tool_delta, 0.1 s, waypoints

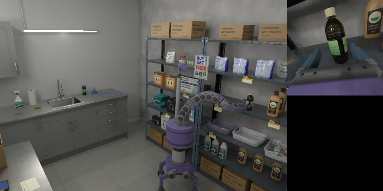R 1148 764 2160, 73 -2 68, 68 5 -73, 94. Base. Camera 2003, 0 30 96, 100 0 0

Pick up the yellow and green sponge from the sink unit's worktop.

R493486463486477502500 B500500500
